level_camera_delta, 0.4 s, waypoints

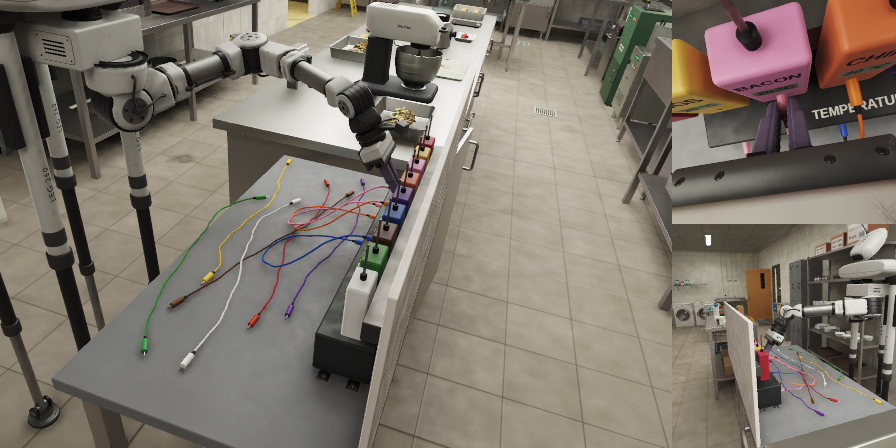R 191 552 1037, 52 84 -16, -32 1 -95, 10. Base. Camera 717, 5 55 84, 100 -9 0

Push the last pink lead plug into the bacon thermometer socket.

R500501500500500499513 B500500500
